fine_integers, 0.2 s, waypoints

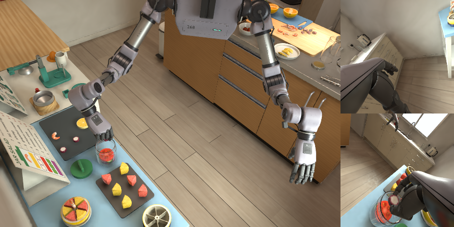R 550 -370 143, 0 0 -100, 50 86 0, 12, tips 15 28 124, 22 64 125, 5 45 63, -12 42 56, -28 40 51. L 593 425 175, 0 0 -100, -100 0 0, 96, tips 15 12 123, 26 -105 124, 5 -106 125, -16 -106 122, -40 -102 103. Base. Camera 1335 -2 1144, -70 -8 -71, -15 99 4
54969,-36969,14339,8161,30309,-6,1218,1477,2751,12434,2201,6436,12538,500,4501,6266,-1169,4205,5634,-2760,3951,5142,59258,42456,17483,-22213,22213,0,9600,1501,1198,12309,2592,-10543,12444,500,-10620,12530,-1612,-10634,12168,-3973,-10203,10318,0,0,0

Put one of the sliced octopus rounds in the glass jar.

54784,-36566,12981,8182,30317,0,0,1698,3842,12194,2101,5336,12217,500,4503,6257,-1158,4209,5626,-2739,3958,5135,59249,42463,17482,-22214,22214,1,9600,1501,1198,12309,2592,-10543,12444,500,-10620,12530,-1612,-10634,12168,-3973,-10203,10318,-5,-6,-1
